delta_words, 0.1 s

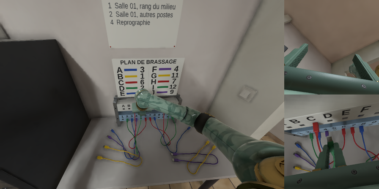R -10 433 465, -9 88 47, 99 2 16, 13. L -390 166 -78, 13 -99 6, 78 6 -63, 110. Base. Head -25 32. Camera 1467, 0 53 85, 100 0 0

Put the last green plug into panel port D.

R left 2 down 13 away 30 cw 5 close 13 L right 0 B500500500
